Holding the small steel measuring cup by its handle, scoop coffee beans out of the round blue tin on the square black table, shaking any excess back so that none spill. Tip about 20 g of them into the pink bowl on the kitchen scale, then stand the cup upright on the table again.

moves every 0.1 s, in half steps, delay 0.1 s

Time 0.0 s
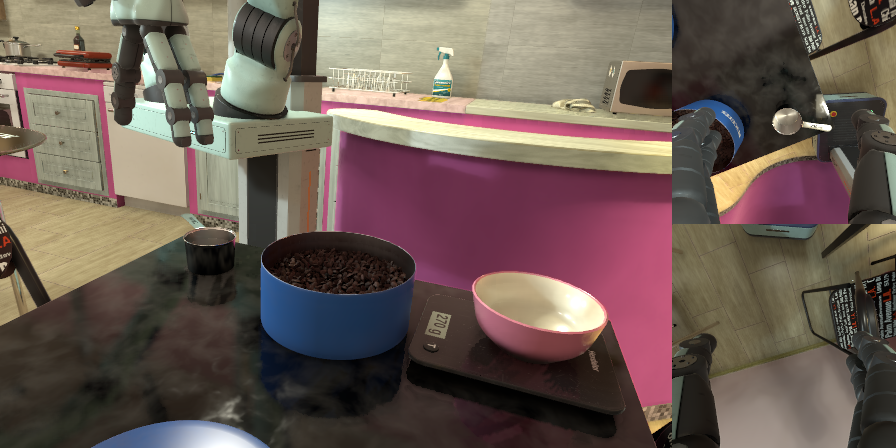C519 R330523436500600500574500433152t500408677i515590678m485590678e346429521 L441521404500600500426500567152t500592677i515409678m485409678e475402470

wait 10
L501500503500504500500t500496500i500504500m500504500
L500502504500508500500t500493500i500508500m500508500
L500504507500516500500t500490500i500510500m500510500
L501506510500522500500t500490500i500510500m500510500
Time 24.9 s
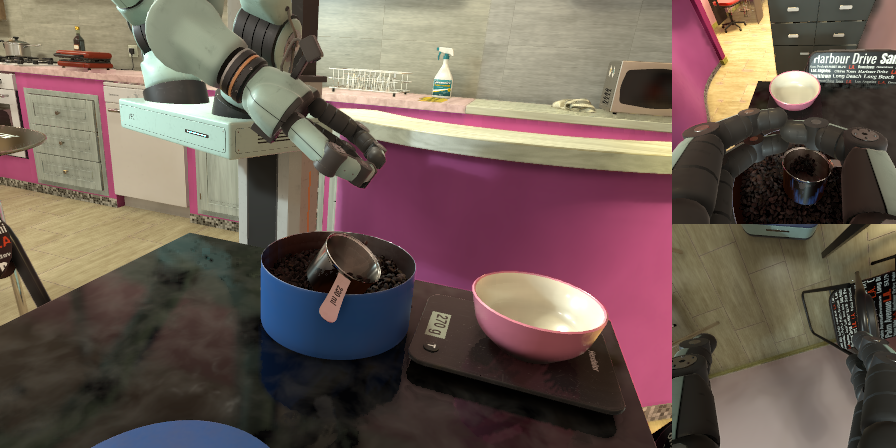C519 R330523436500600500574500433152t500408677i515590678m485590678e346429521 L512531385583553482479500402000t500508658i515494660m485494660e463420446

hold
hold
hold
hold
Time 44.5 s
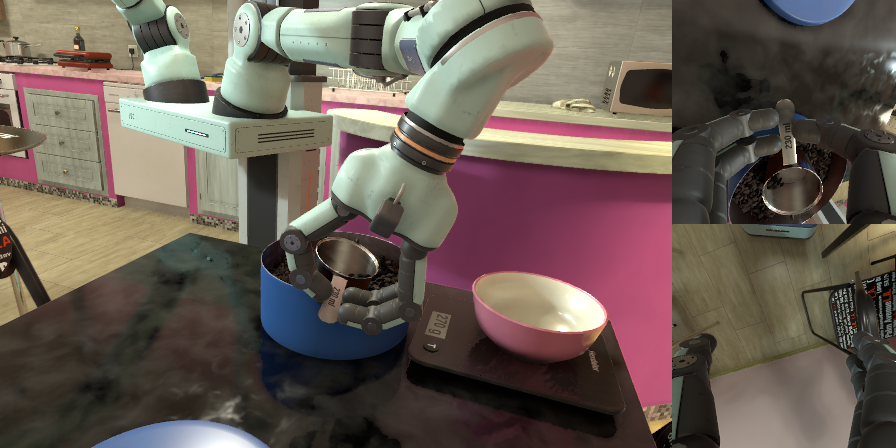C519 R330523436500600500574500433152t500408677i515590678m485590678e346429521 L501559356464592513409462515011t500520659i515486660m485487659e516492435

hold
hold
hold
hold
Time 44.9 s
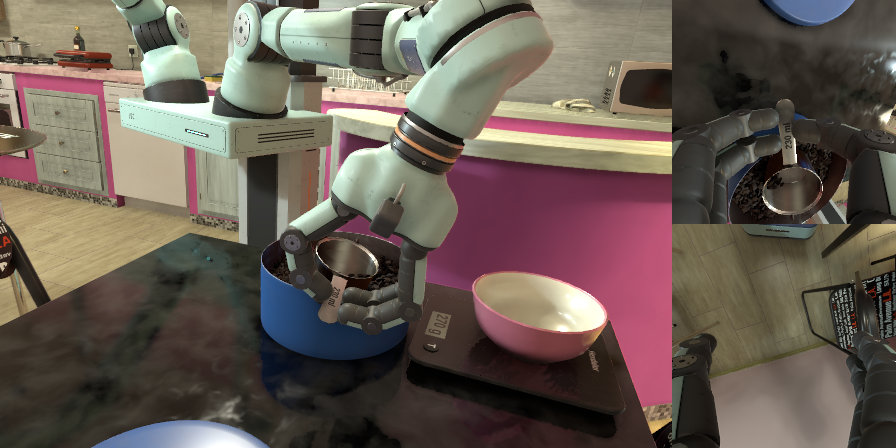C519 R330523436500600500574500433152t500408677i515590678m485590678e346429521 L501559356464592513409462515011t500520659i515486660m485487659e516492435

hold
hold
L500498500
L500494500
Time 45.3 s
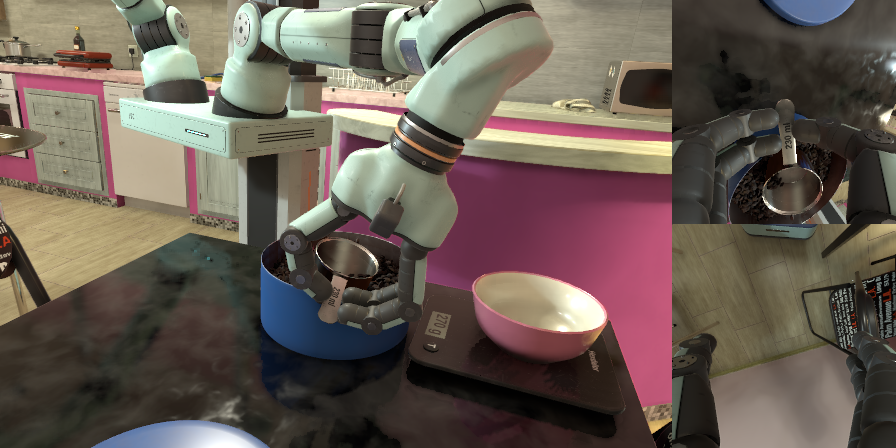C519 R330523436500600500574500433152t500408677i515590678m485590678e346429521 L501559356464592513409462515011t500520659i515486660m485487659e516492435

L499486502499496495500
L499482506497492489500
L501482510498488485500
L500484512496484484500
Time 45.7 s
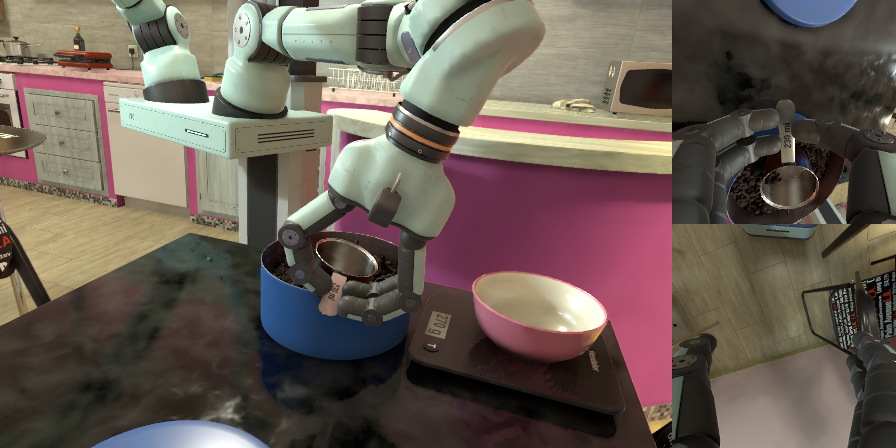C519 R331523436500600500574500433152t500408677i515590678m485590678e346429521 L501557356467594512407466513010t500519659i515486659m485487659e519489437

L497486512495484481500
L498486515496484479500
L498488515496484479500
L498494515495484481500
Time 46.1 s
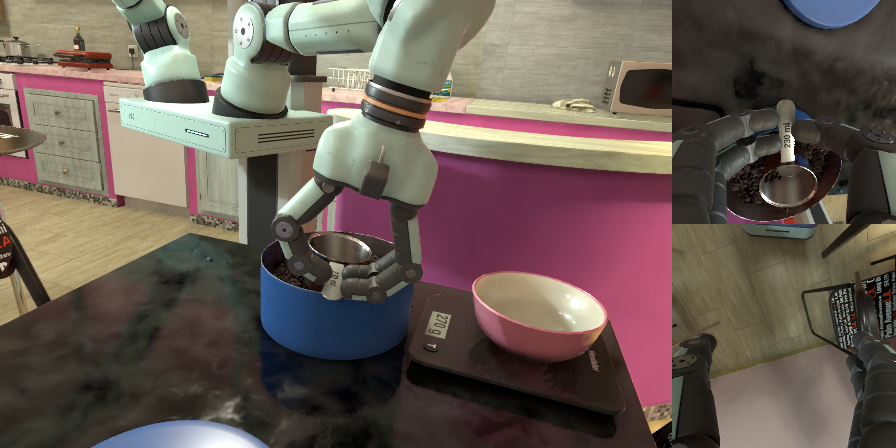C519 R331523436500600500574500433152t500408677i515590678m485590678e346429521 L501554359480598506402480503010t500519659i515487659m485487660e526482443

L496496514495484481500
L498498515497484482500
L494500513498486485500e504480509
L497506510498490487500
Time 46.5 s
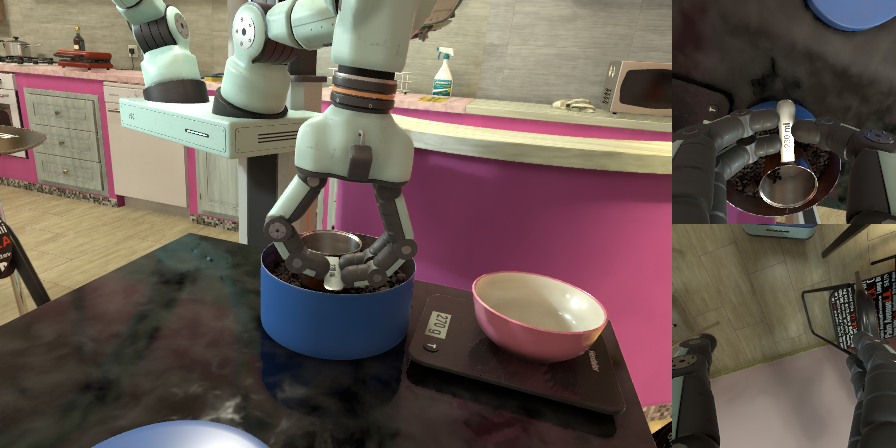C519 R331523436500600500574500433152t500408677i515590678m485590678e346429521 L501553362494600501401494492010t500519659i515487659m485487660e529474446

L497508505500494493500
L498508503499498497500i500502499
Lt500499500i500501500
Lt500501500i500499500m500499500
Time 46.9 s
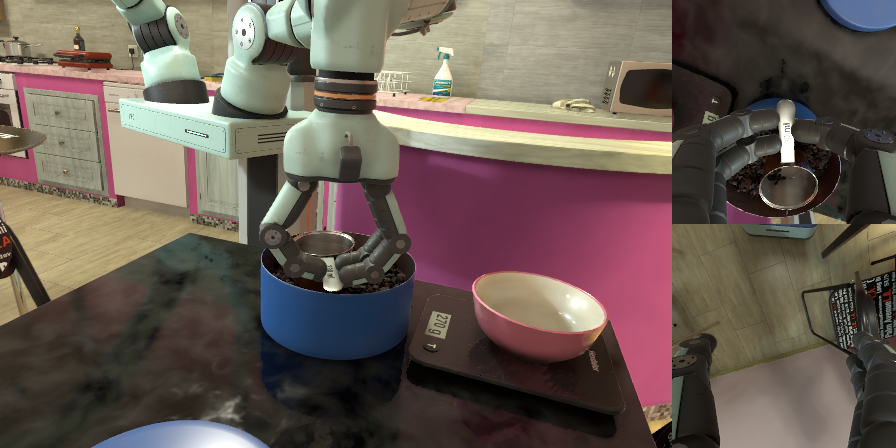C519 R330523436500600500574500433152t500408677i515590678m485590678e346429521 L501555363500600500401500486010t500519659i515487659m485487659e529473447

hold
Lt500502500i500498500m500498500
hold
Lt500503500i500496500m500496500
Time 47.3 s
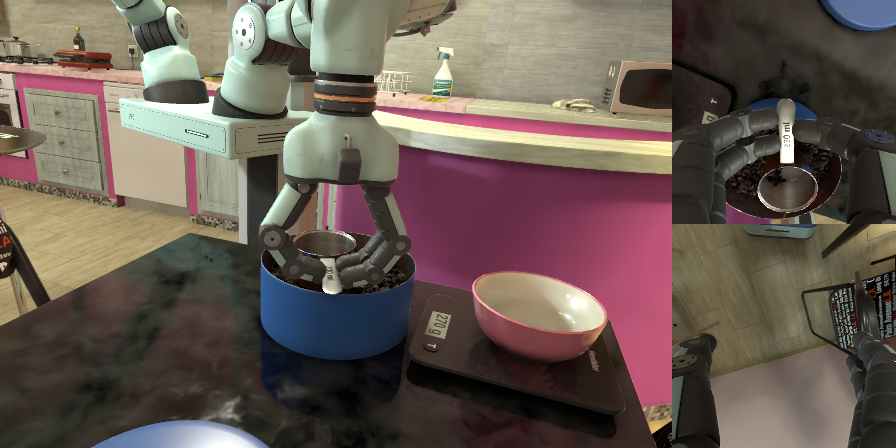C519 R331523436500600500574500433152t500408677i515590678m485590678e346429521 L501555363500600500401500487012t500520659i515486660m485486659e529473447

Lt500506500i500492500m500492501
Li500492500m500491501
Lt500503500
Li500497500
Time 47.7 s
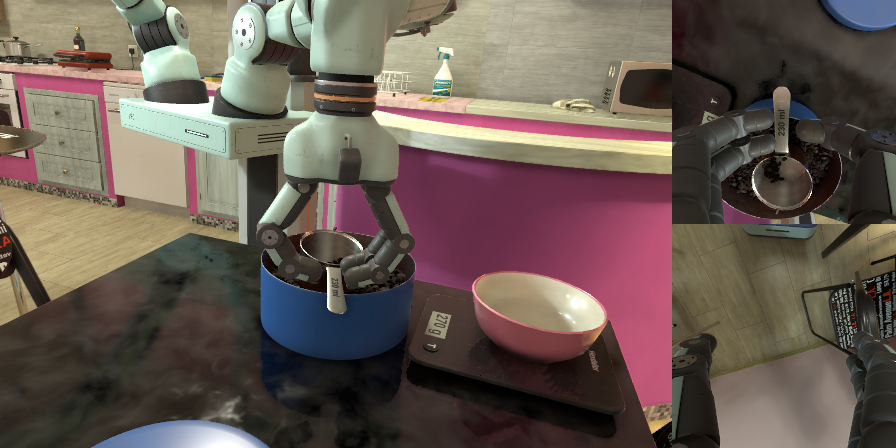C519 R331523436500600500574500433152t500408677i515590678m485590678e346429521 L501555363500600500401500487024t500525659i515479660m485479660e529473447

hold
Li500499500
hold
hold
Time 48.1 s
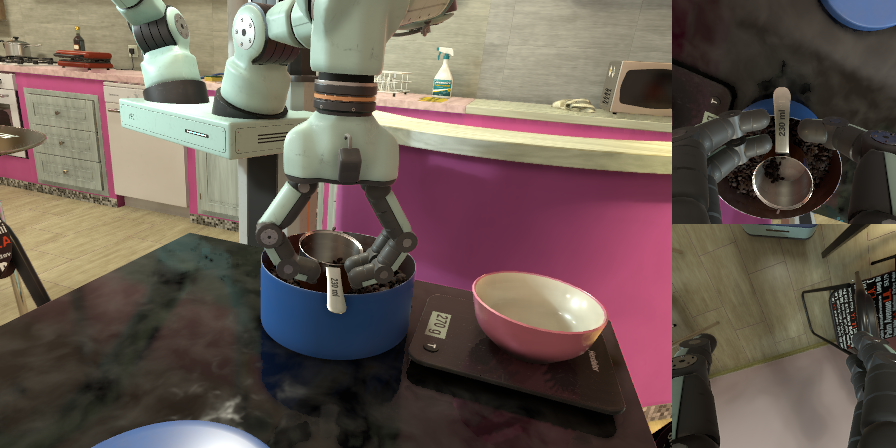C519 R331523436500600500574500433152t500408677i515590678m485590678e346429521 L501555363500600500401500487028t500526659i515476660m485476660e529473447

hold
hold
hold
hold
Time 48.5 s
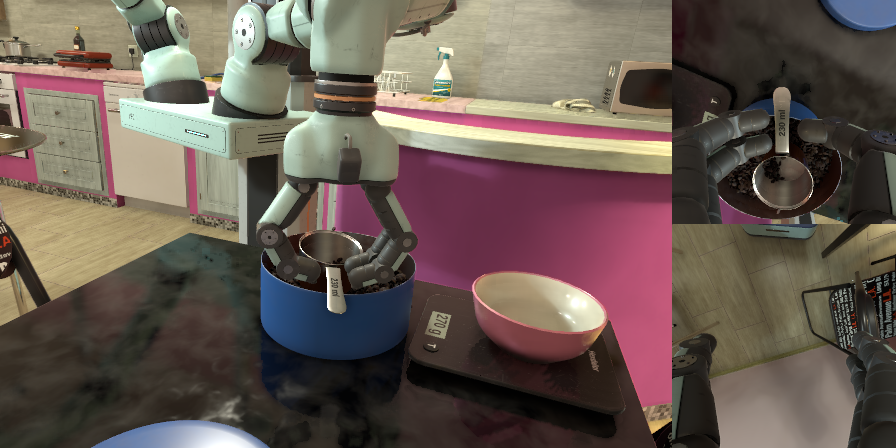C519 R331523436500600500574500433152t500408677i515590678m485590678e346429521 L501555363500600500401500487028t500526659i515476660m485475660e529473447

hold
hold
hold
hold
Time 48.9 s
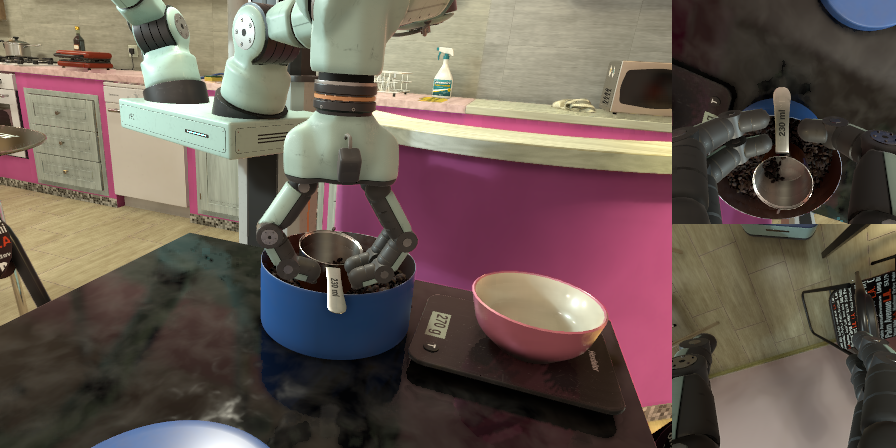C519 R331523436500600500574500433152t500408677i515590678m485590678e346429521 L501555363500600500401500487028t500526659i515476660m485475660e529473447

L501500505503502499500
L503502511506502501500
L504506516512504503500
L503510518519508504500
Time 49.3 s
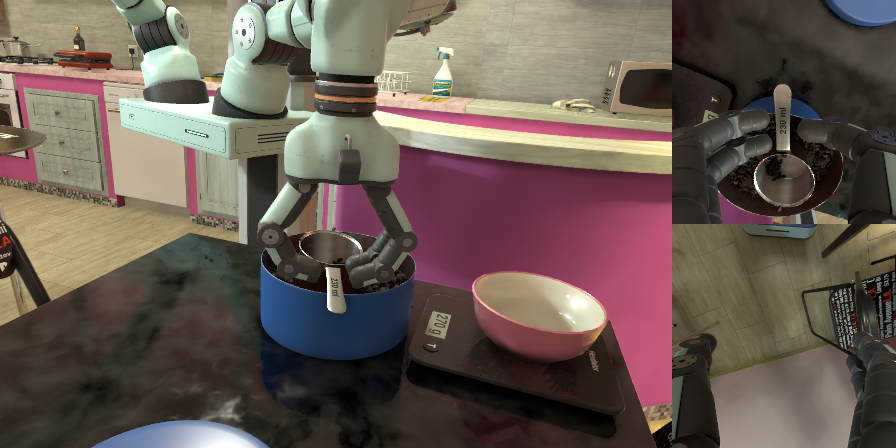C519 R330523436500600500574500433152t500408677i515590678m485590678e346429521 L501555364500600502401500488028t500526659i515476660m485475660e529473447

L502512513519508504500
L501512505513506501500
L501506503507502500500
L499502502
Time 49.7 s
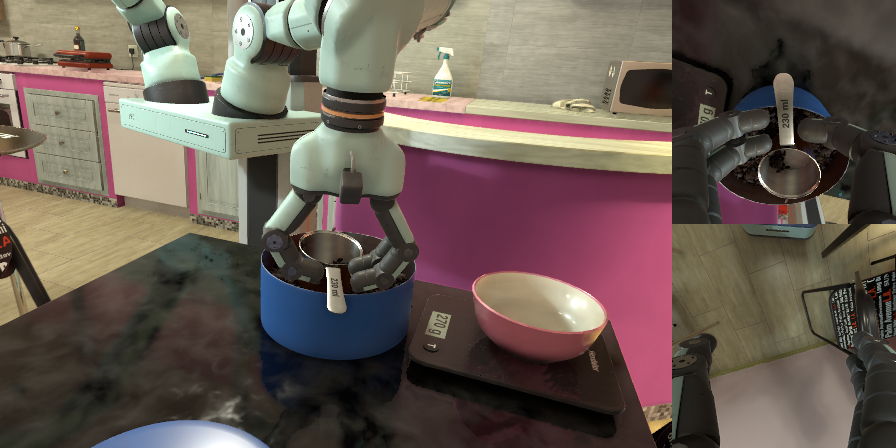C519 R331523436500600500574500433152t500408677i515590678m485590678e346429521 L502558367498599513400499492028t500526659i515476660m485475660e526476443

Li500499501
Lt500498500i500501501m500502500
Lt500495500i500504501m500505500
Lt500495500m500505500
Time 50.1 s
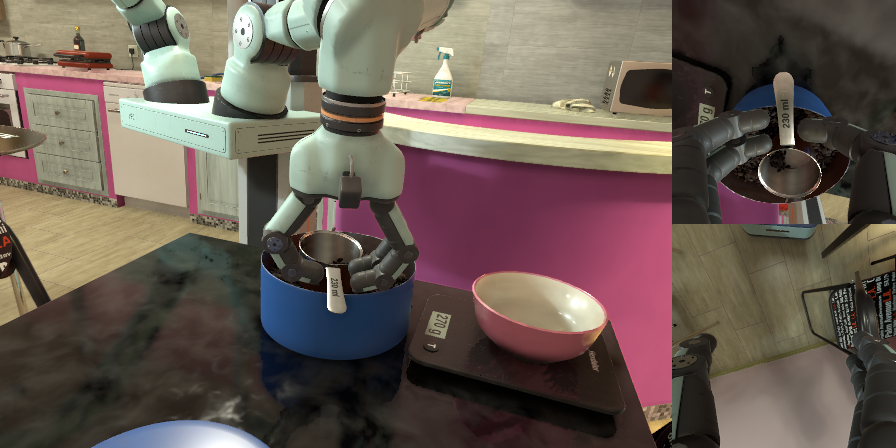C519 R331523436500600500574500433152t500408677i515590678m485590678e346429521 L502558368498599514400499492027t500526659i515476659m485476660e525476443

Lt500496500i500504501m500505500
Lt500497500i500504501m500505500
Lt500497500i500504501m500505500
Lt500497500i500505501m500505500
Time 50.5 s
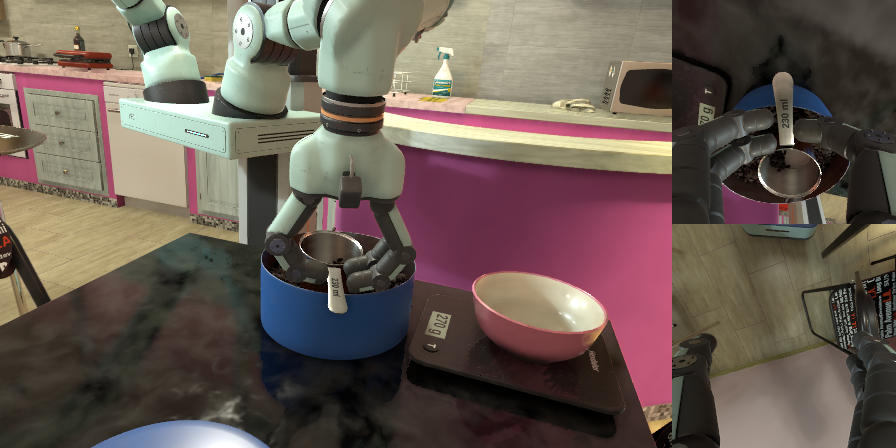C519 R331523436500600500574500433152t500408677i515590678m485590678e346429521 L502558368498599514400499492016t500520659i515481660m485482660e525476443

Lt500496500i500505501m500505500
Lt500501500i500505500m500501500
Lt500498498i500502499m500502498
Lm500502498
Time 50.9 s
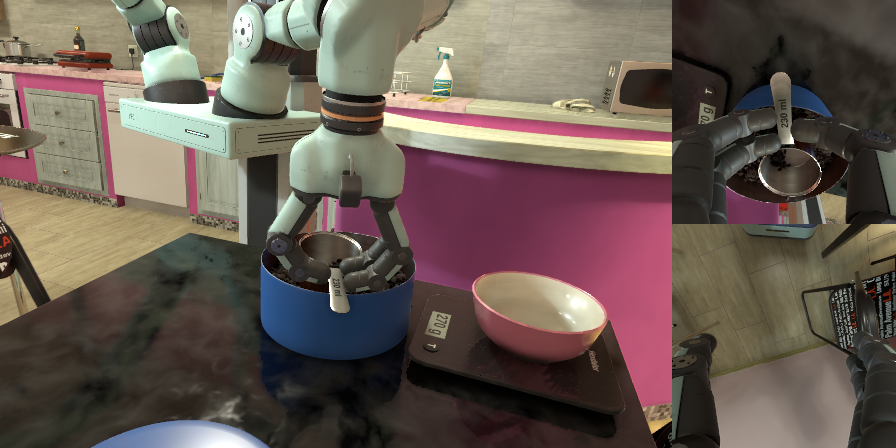C519 R331523436500600500574500433152t500408677i515590678m485590678e346429521 L502557368498599514400499492011t500519660i515485661m485486661e525476443

Lt500495498i500502499m500503499
Lt500496499i500502499
hold
hold
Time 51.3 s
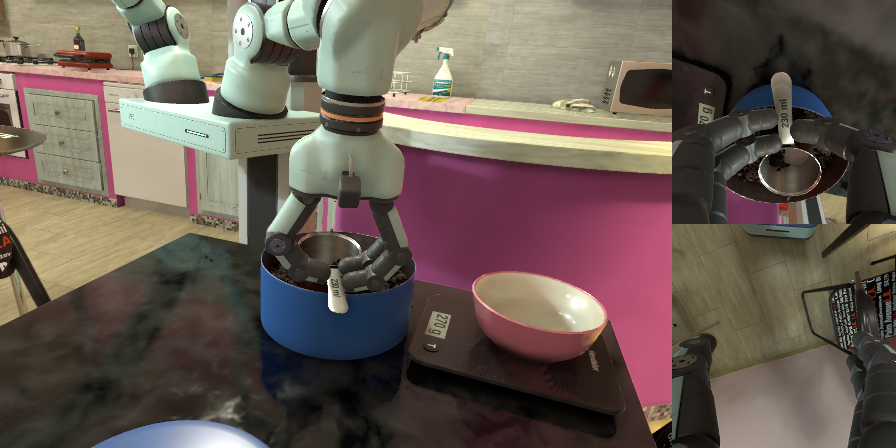C519 R330523437500600500574500433152t500408677i515590678m485590678e346429521 L502558368498599514400499492009t500517658i515485660m485486660e525476443

Lt500498499
hold
hold
hold
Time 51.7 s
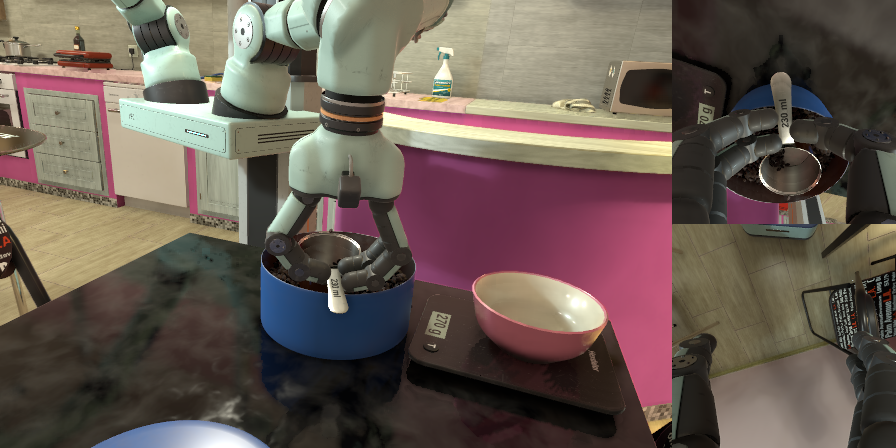C519 R330523436500600500574500433152t500408677i515590678m485590678e346429521 L502558368498599514400499492009t500517658i515485660m485487660e525476443

hold
hold
hold
hold
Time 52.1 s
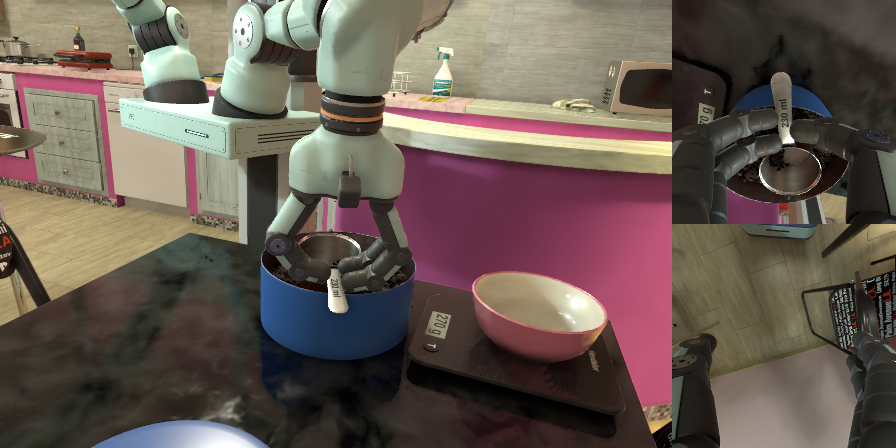C519 R330523436500600500574500433152t500408677i515590678m485590678e346429521 L502558368498599514400499492009t500518658i515485660m485487660e525476443

hold
hold
hold
hold
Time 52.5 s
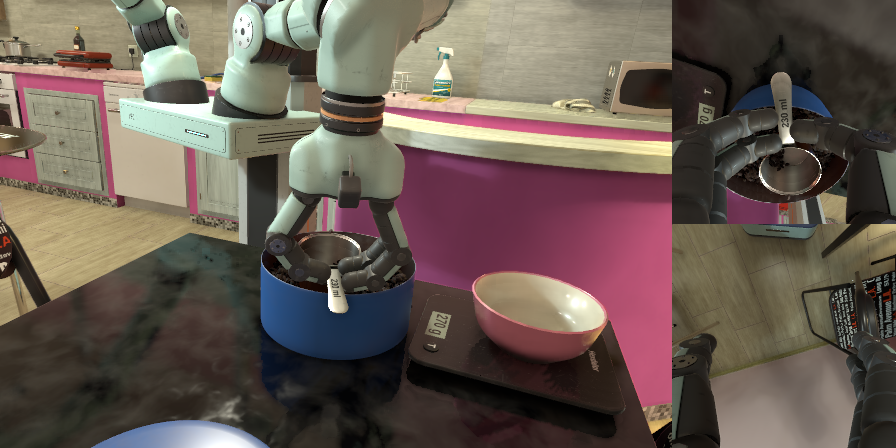C519 R330523436500600500574500433152t500408677i515590678m485590678e346429521 L502558368498599514400499492009t500518658i515485660m485487660e525476443

hold
hold
hold
hold
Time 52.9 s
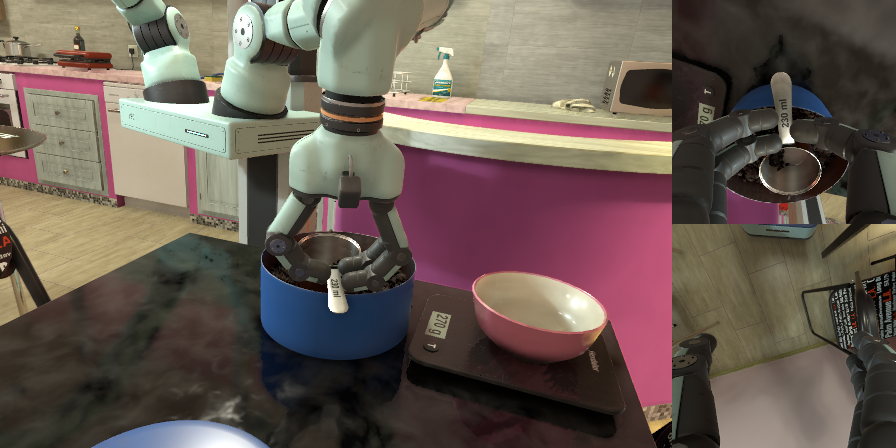C519 R330523436500600500574500433152t500408677i515590678m485590678e346429521 L502558368498599514400499492009t500518658i515485660m485487660e525476443

hold
hold
hold
hold
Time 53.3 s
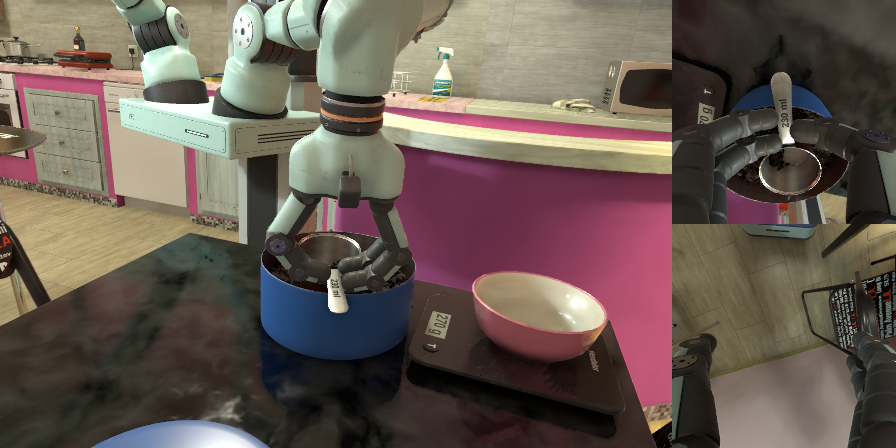C519 R330523436500600500574500433152t500408677i515590678m485590678e346429521 L502558368498599514400499492009t500518658i515485660m485487660e525476443

hold
hold
hold
hold
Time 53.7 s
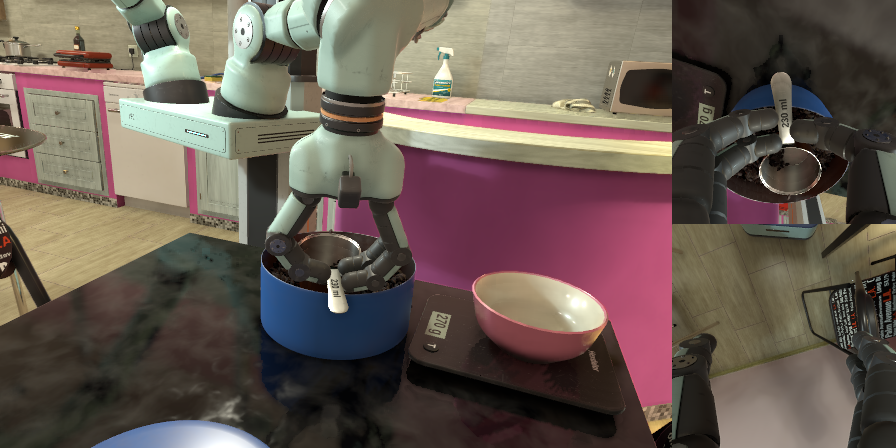C519 R330523436500600500574500433152t500408677i515590678m485590678e346429521 L502558368498599514400499492009t500518658i515485660m485487660e525476443

hold
hold
hold
hold
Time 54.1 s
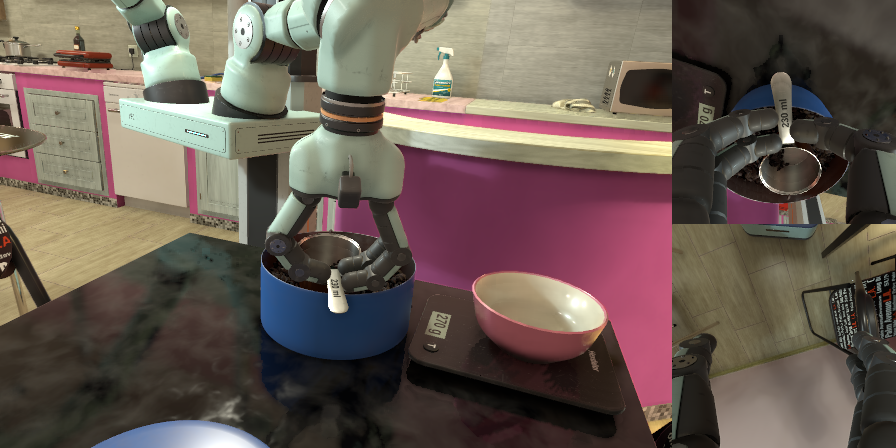C519 R330523436500600500574500433152t500408677i515590678m485590678e346429521 L502558368498599514400499492009t500518658i515485660m485487660e525476443

hold
hold
hold
hold
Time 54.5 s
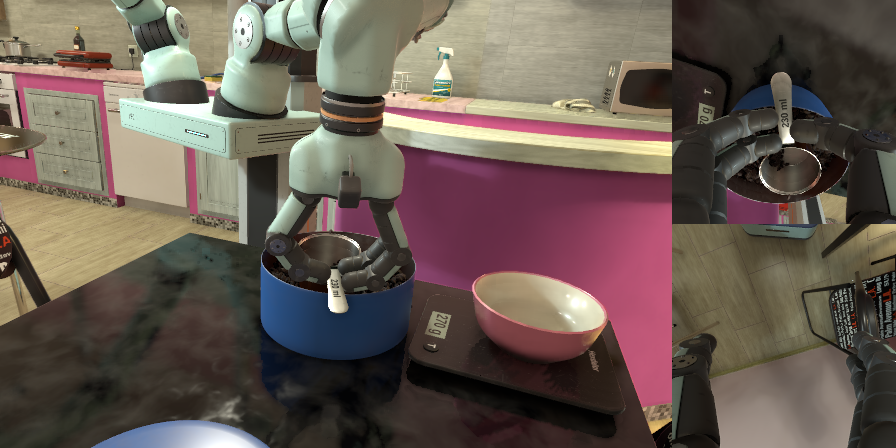C519 R330523436500600500574500433152t500408677i515590678m485590678e346429521 L502558368498599514400499492009t500518658i515485660m485487660e525476443

hold
hold
hold
hold
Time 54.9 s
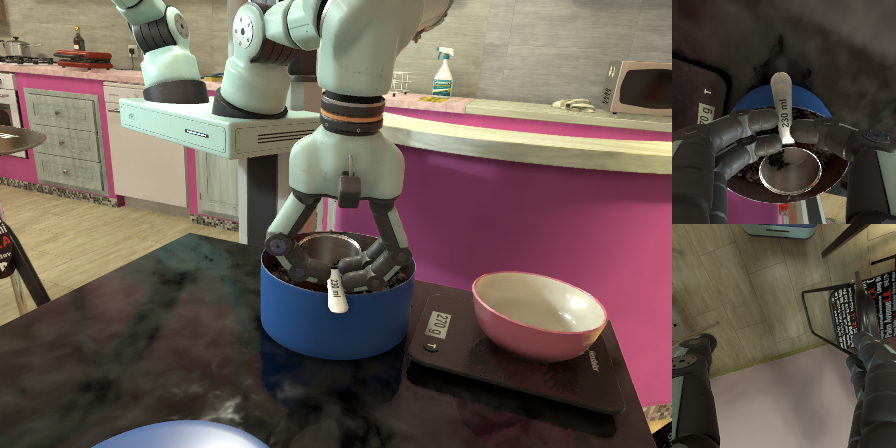C519 R330523436500600500574500433152t500408677i515590678m485590678e346429521 L502558368498599514400499492009t500518658i515485659m485487660e525476443

hold
hold
hold
hold
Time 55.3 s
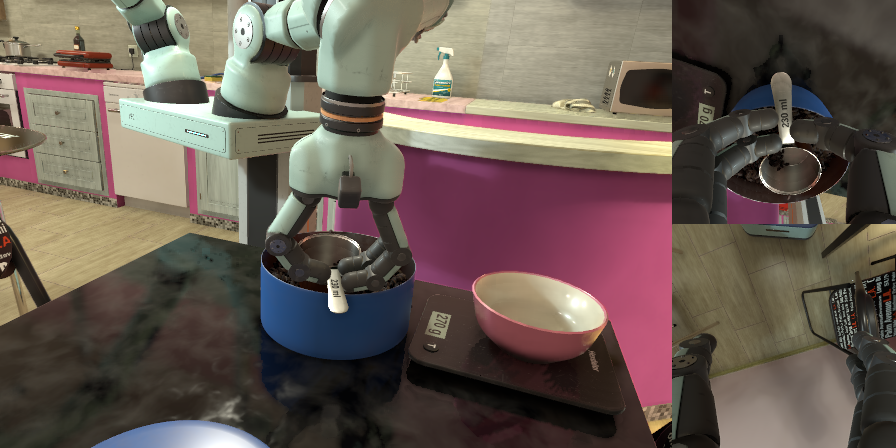C519 R330523436500600500574500433152t500408677i515590678m485590678e346429521 L502558368498599514400499492009t500518658i515485659m485487660e525476443

hold
hold
hold
hold
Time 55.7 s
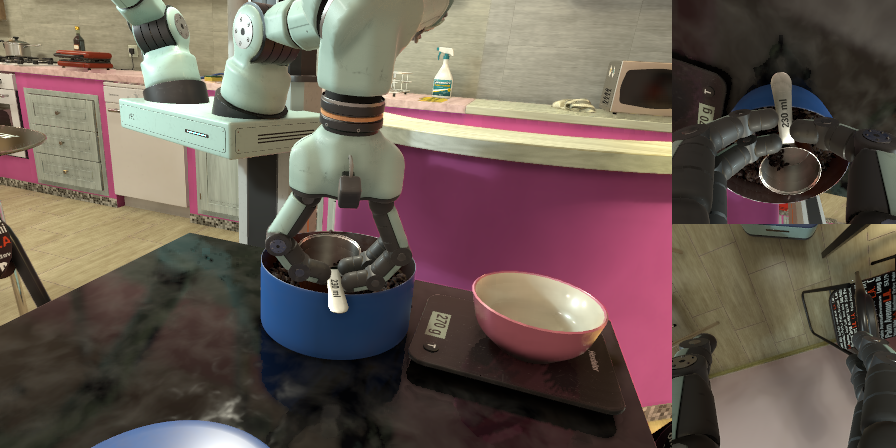C519 R330523436500600500574500433152t500408677i515590678m485590678e346429521 L502558368498599514400499492009t500518658i515485659m485487660e525476443

hold
hold
hold
hold
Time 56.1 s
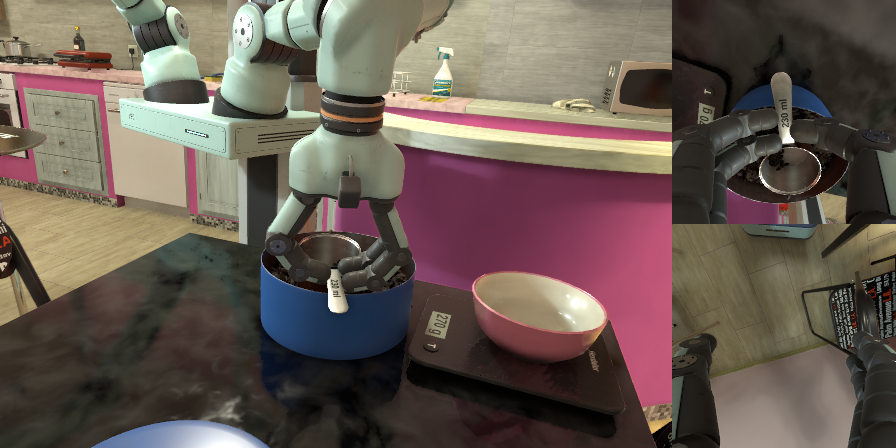C519 R330523436500600500574500433152t500408677i515590678m485590678e346429521 L502558368498599514400499492009t500518658i515485659m485487660e525476443

L502494501
L502486501498498499500
L506478501494494494500
L509474501489490487500
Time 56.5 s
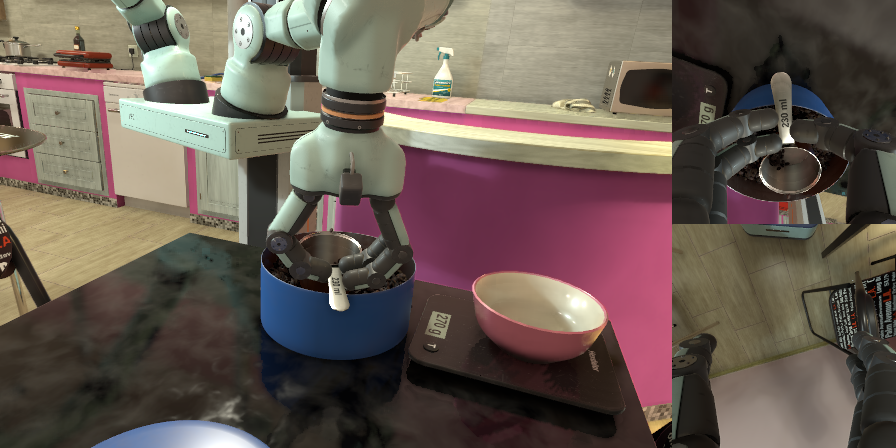C519 R331523436500600500574500433152t500408677i515590678m485590678e346429521 L502557368498599514400499492009t500518658i515485660m485487660e525475443

L512472503485484482500
L513472506482482480500e515456525
L515472507480480479500e514456527
L515472507478480478500
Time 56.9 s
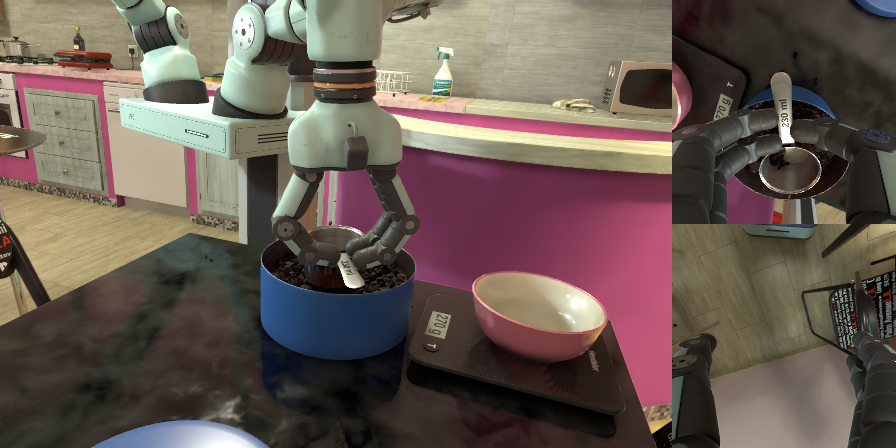C519 R330523436500600500574500433152t500408677i515590678m485590678e346429521 L505551368509600504402510481009t500518658i515485660m485487660e528466447

L512472507479480476500
L511474509481480477500
L513474510480480479500
L514476511480480479500
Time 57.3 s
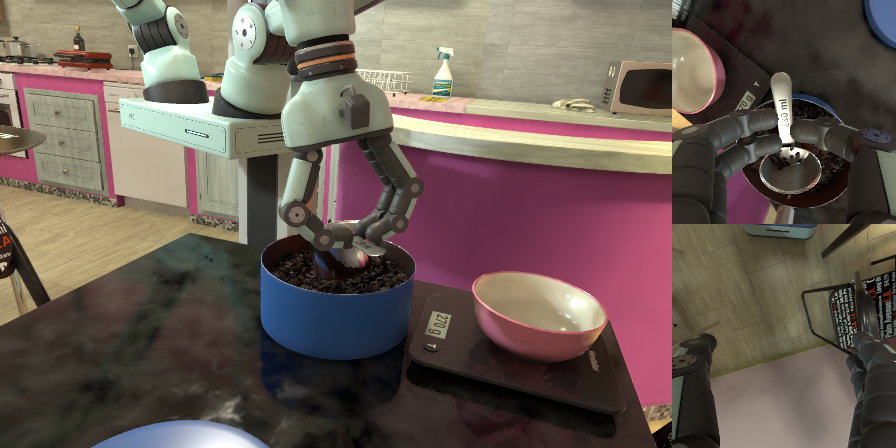C519 R330523436500600500574500433152t500408677i515590678m485590678e346429521 L508546369526596492409522465009t500518658i515485660m485487660e528455452

L512476512481478477500e482460506
L510478511481478477500
L510478511479480476500
L511478513479480476500
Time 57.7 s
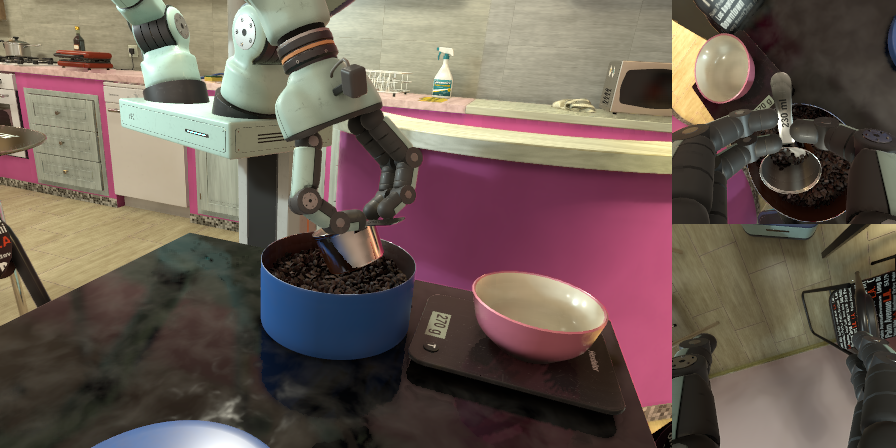C519 R330523436500600500574500433152t500408677i515590678m485590678e346429521 L512540371545587483422530445009t500518658i515485660m485487660e523444453

L507480516481480477500
L507484516481480477500e468482488
L505486515481478477500t500498500i500503499e466488482
L505486515479478476500e464492478
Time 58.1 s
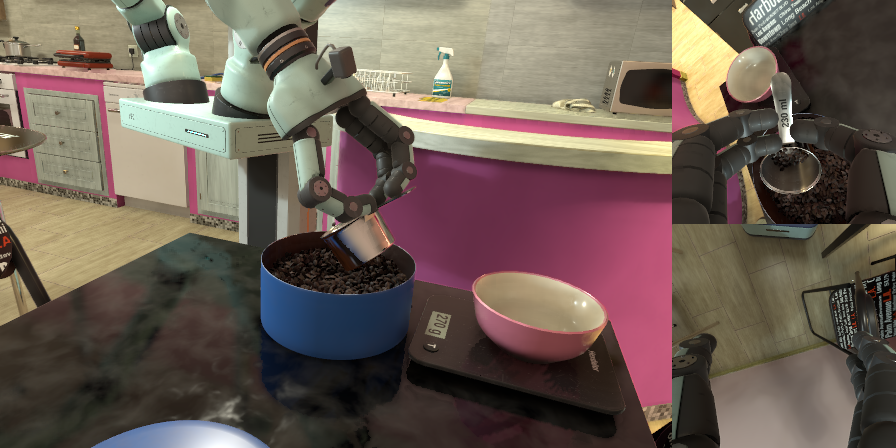C519 R330523436500600500574500433152t500408677i515590678m485590678e346429521 L514536374560577479434533432009t500518658i515485660m485487660e517440452

L503484514479480476500e462494477
L502486515481480477500e462498475
L501488517481478477500t500497499i500503499m500503499e459502471
L501492517479478476500e456506469
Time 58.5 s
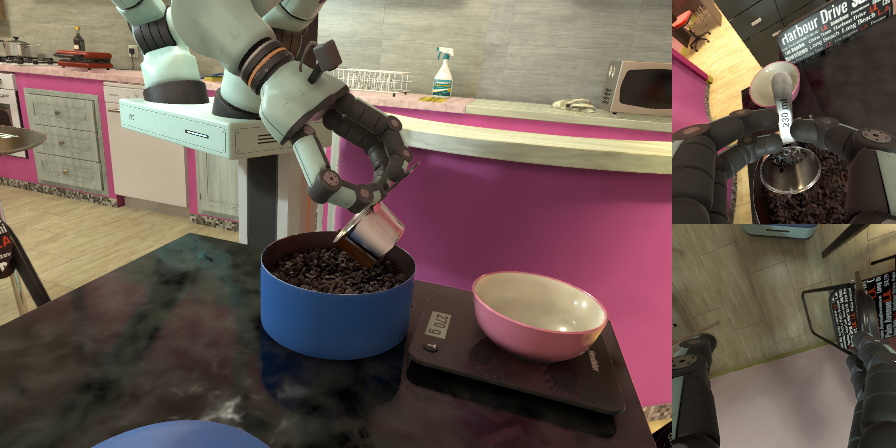C519 R330523436500600500574500433152t500408677i515590678m485590678e346429521 L515532378577560479454531417009t500518659i515486660m485487660e508439446

L500494516479478476500e454512468
L497492517481478477500t500496498e452514467
L495492516481480477500e451516466
L495496516479480476500e446520465
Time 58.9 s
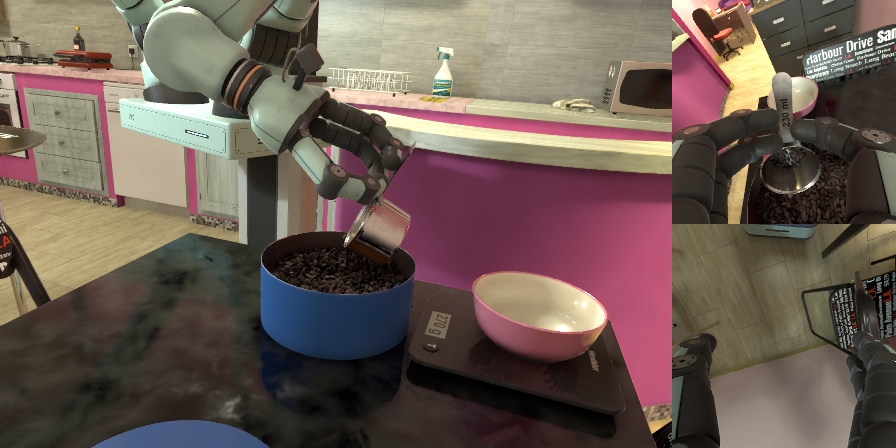C519 R331523436500600500574500433152t500408677i515590678m485590678e346430521 L515531381588545484470525408008t500518660i515486660m485488660e501440441

L495500516479478476500e442522465
L493500515479478476500e441524467
L492498514481480477500e440526468
L490500513480480479500e439528470
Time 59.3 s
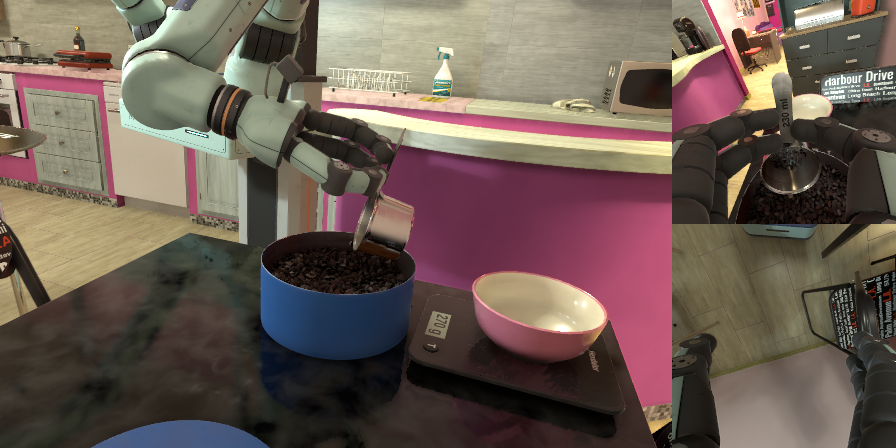C519 R330523436500600500574500433152t500408677i515590678m485590678e346430521 L514530385596526493490513401008t500518660i515486660m485488660e486446432

L491502511484482481500
L492502509486486485500
L493502508490490489500
L497504505495494492500
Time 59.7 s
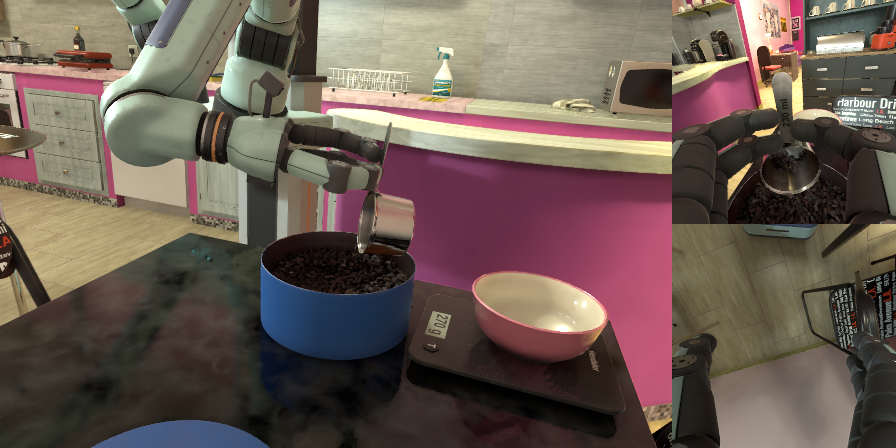C519 R330523436500600500574500433152t500408677i515590678m485590678e346429521 L513530387599514502501503400008t500518660i515486660m485488660e478450428

L499502502498496496500
hold
hold
L499500502
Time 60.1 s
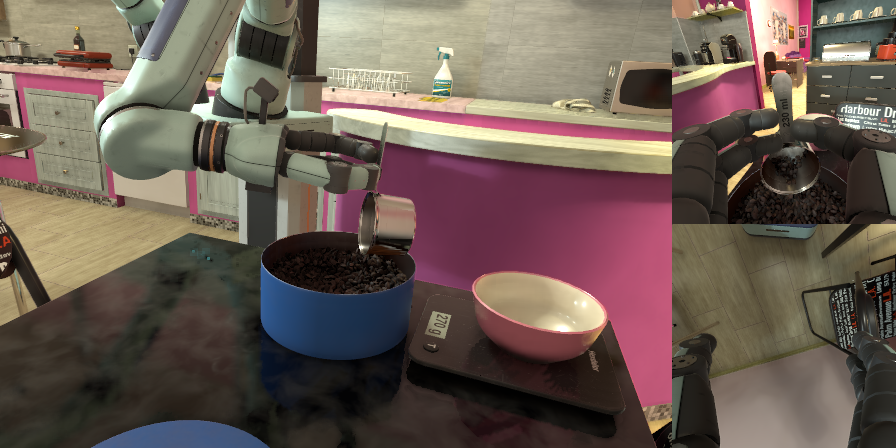C519 R331523436500600500574500433152t500408677i515590678m485590678e346429521 L513530387599510505505500400008t500518660i515486660m485488660e475451427

hold
hold
hold
hold
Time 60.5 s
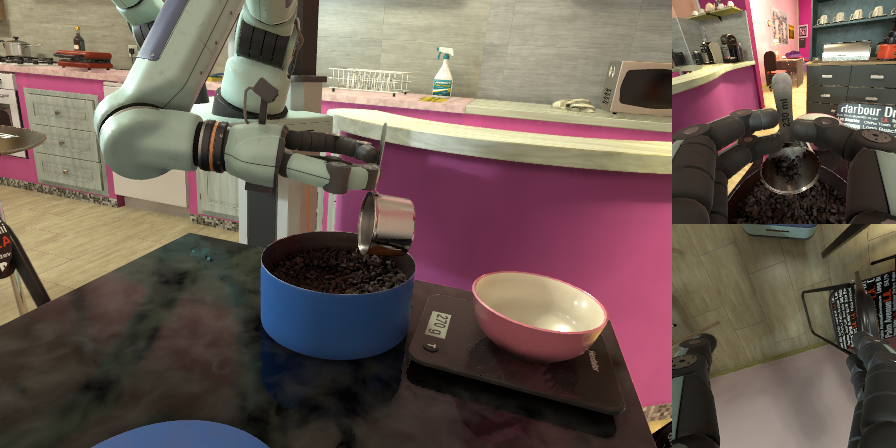C519 R330523436500600500574500433152t500408677i515590678m485590678e346429521 L512530387599510505505500400008t500518660i515486660m485488660e475451427

L500506500499500497500
L497516501500500496500
L495530501501500494500
L493538500501500491500t500495497e483544482
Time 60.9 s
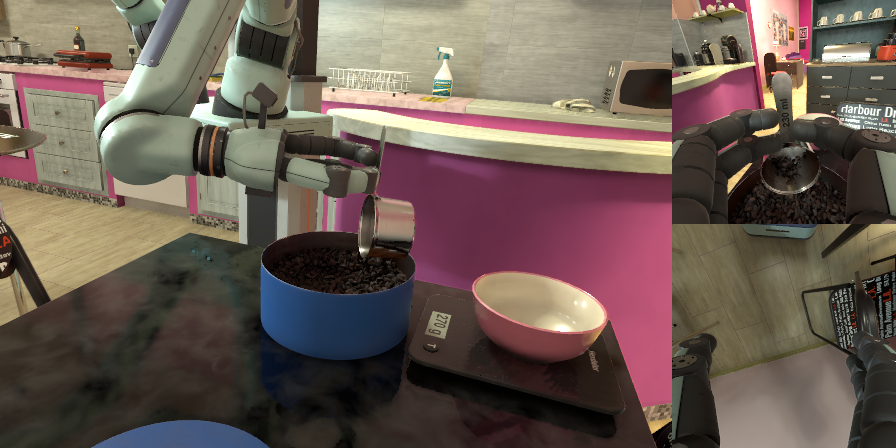C519 R331523436500600500574500433152t500408677i515590678m485590678e346429521 L512532387599509505505500400008t500518660i515486660m485488660e473453426

L491542499499500490500
L491540499500500493500
L484534500500502496500e461528491
L480526502
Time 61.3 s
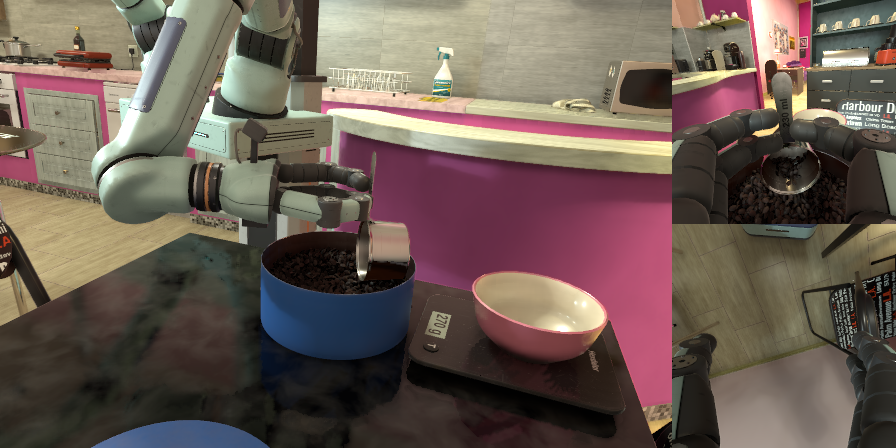C519 R331523436500600500574500433152t500408677i515590678m485590678e346429521 L511540387600503505505500400008t500518660i515486660m485488660e469463423

L475520499
L475518499501500503500
L472514500500500504500
L469512500500500507500
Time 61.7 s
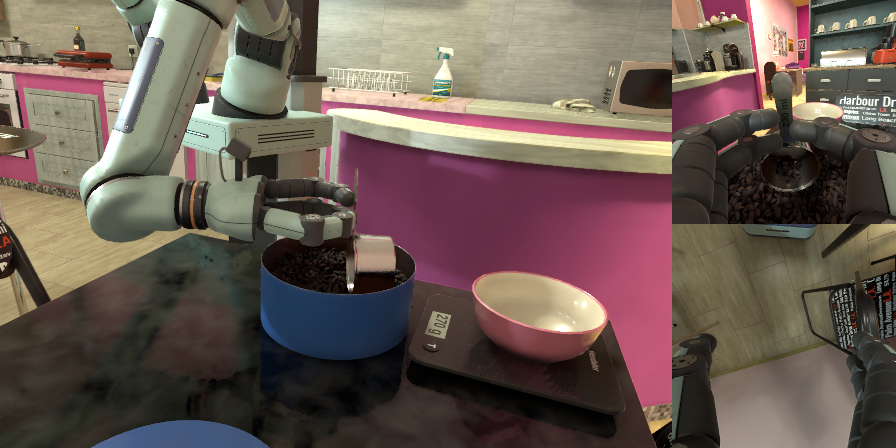C519 R331523436500600500574500433152t500408677i515590678m485590678e346429521 L506544387600502504504500400008t500518660i515486660m485488661e462467421

L468508499499500509500
L468504499500500512500
L468500499499500518500
L472498500500500523500e528470508
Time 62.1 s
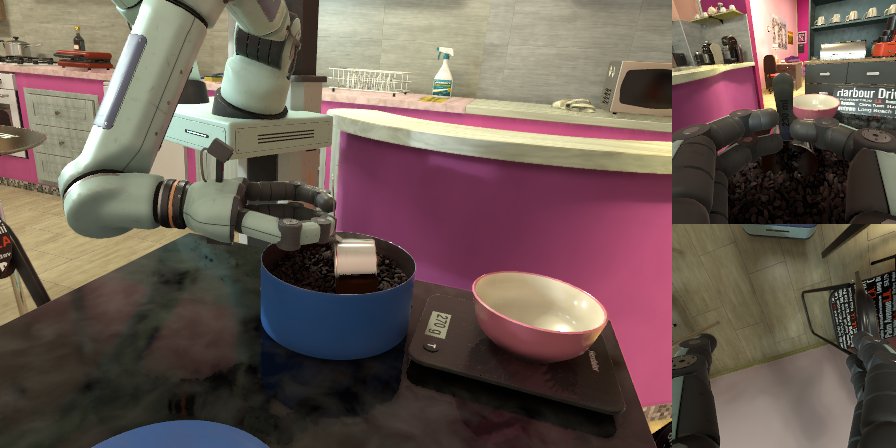C519 R330523436500600500574500433152t500408677i515590678m485590678e346429521 L499546387600507504504500400008t500517660i515485660m485489660e459466422

L487494502500498531500t500495497i500505498m500502499
L502490501500498535500
L513486501499500537500t500495497i500506497m500502499
L521484501498500538500t500495498i500507497m500502499
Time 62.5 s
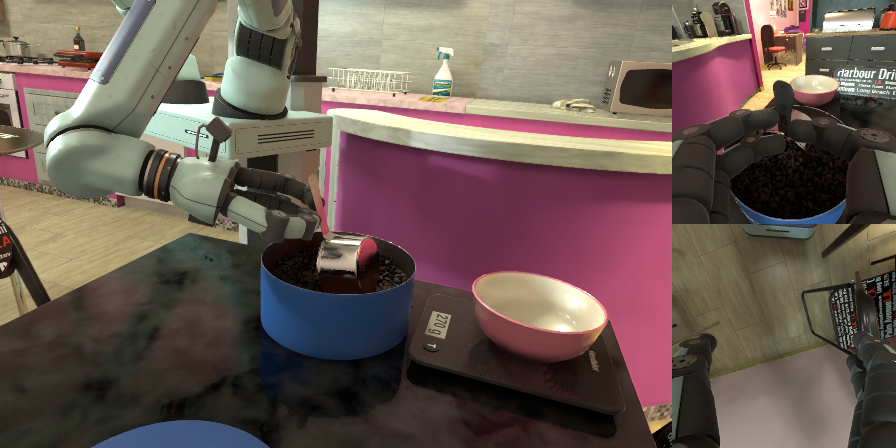C519 R330523436500600500574500433152t500408677i515590678m485590678e346430521 L496546387596528505505500400005t500515658i515486660m485491659e468458424

L526482499498500538500t500496498m500503499
L531480500499500537500t500496499i500504499m500503499e586448543
L534470502499500529500t500496499i500504499m500503499e577450547
L536460503499500525500t500496499i500504499m500503500e563450547
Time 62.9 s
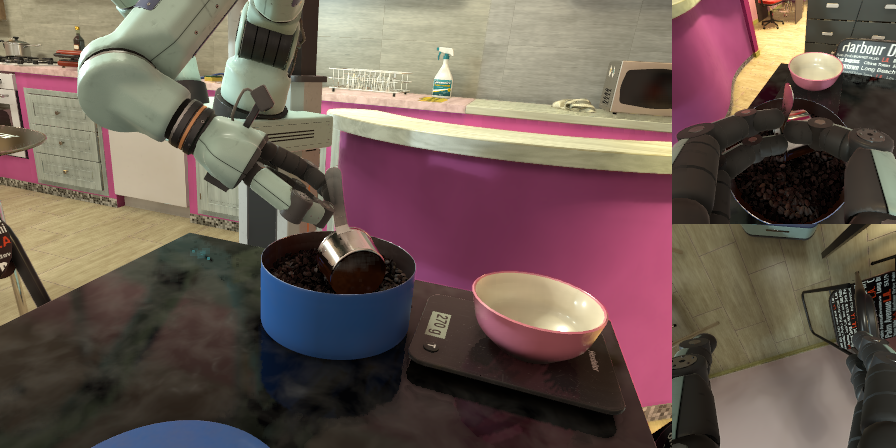C519 R330523436500600500574500433152t500408677i515590678m485590678e346430521 L502543387584555504504500400000t500511656i515491658m485494658e489443434

L536458503500500516500t500496498i500505498m500503499e544454543
L537462501500500507500t500495498i500506497m500504499e529464534
L534476502i500507497e520480521
L528488500499500497500t500494497i500508496m500504498
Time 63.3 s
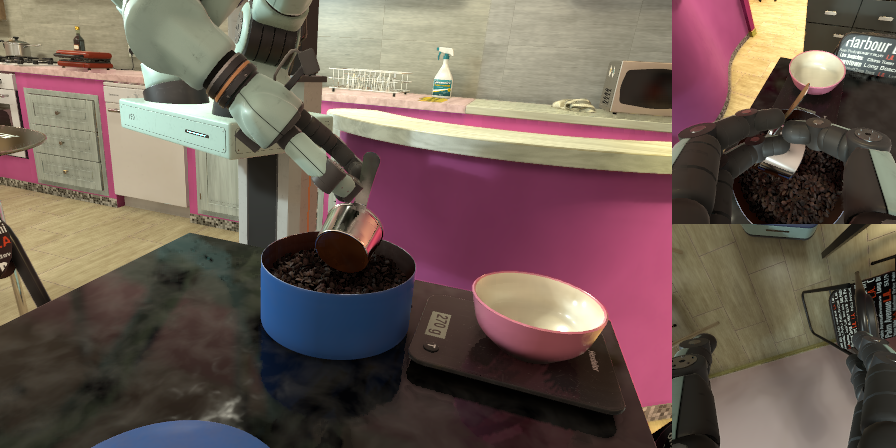C519 R330523437500600500574500433152t500408677i515590678m485590678e346430521 L508536387578563503504500400000t500509657i515492659m485496658e495436441

L500494500t500493496m500504498
L475494499500500496500t500492496i500509495m500505498
L495494501500500496500
L528494503500498496500t500492495i500510494
